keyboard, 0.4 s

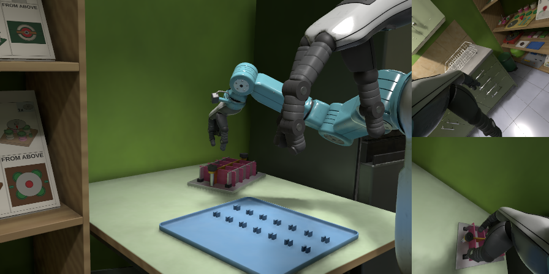R 42 250 1247, -1 100 -1, -42 0 91, 28, tips 15 17 125, 15 77 125, 6 43 74. L 120 63 393, 1 100 0, 84 -1 55, 96, tips 15 12 123, 21 -106 124, 4 -106 125. Base. Camera 400, 1 18 98, 100 -3 0

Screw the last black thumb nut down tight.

R> d13 r33 s25
